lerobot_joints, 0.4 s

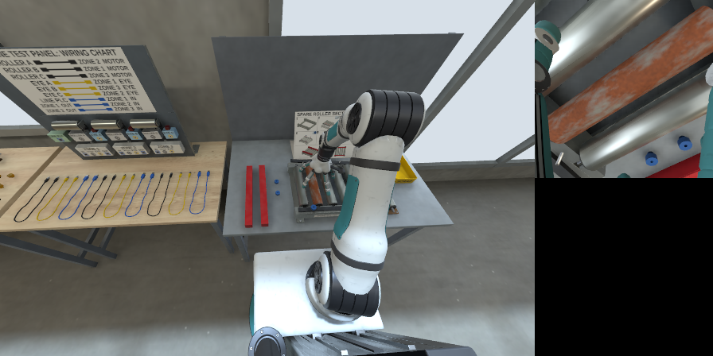R joints 12 34 107 0 38 -101, 565 -106 140, 0 0 -100, 1 100 0, 158, tips 0 -90 147, 110 -35 132, 53 72 146, -52 72 147, -113 -37 129. Torso joints 768. Base. Camera 17 182 886, 60 -3 -80, -6 -100 0
{"j1.pos": 12.0, "j2.pos": 34.4, "j3.pos": 107.1, "j4.pos": 0.2, "j5.pos": 38.2, "j6.pos": -101.4, "grip.pos": 100, "thumb_x.pos": 0.0, "thumb_y.pos": -90.3, "thumb_z.pos": 146.6, "index_x.pos": 110.0, "index_y.pos": -35.4, "index_z.pos": 131.9, "middle_x.pos": 52.6, "middle_y.pos": 72.5, "middle_z.pos": 146.5, "ring_x.pos": -52.4, "ring_y.pos": 72.3, "ring_z.pos": 147.0, "little_x.pos": -112.7, "little_y.pos": -36.5, "little_z.pos": 129.1, "t1.pos": 767.8, "forward.pos": 0.0, "left.pos": 0.0, "turn_left.pos": 0.0}

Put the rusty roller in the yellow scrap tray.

{"j1.pos": 12.0, "j2.pos": 34.4, "j3.pos": 107.1, "j4.pos": 0.2, "j5.pos": 38.2, "j6.pos": -101.4, "grip.pos": 68, "thumb_x.pos": 0.0, "thumb_y.pos": -56.1, "thumb_z.pos": 152.9, "index_x.pos": 113.6, "index_y.pos": -36.4, "index_z.pos": 128.2, "middle_x.pos": 36.4, "middle_y.pos": 50.1, "middle_z.pos": 151.4, "ring_x.pos": -37.2, "ring_y.pos": 51.3, "ring_z.pos": 152.4, "little_x.pos": -112.5, "little_y.pos": -36.9, "little_z.pos": 129.9, "t1.pos": 767.8, "forward.pos": 0.0, "left.pos": 0.0, "turn_left.pos": 0.0}
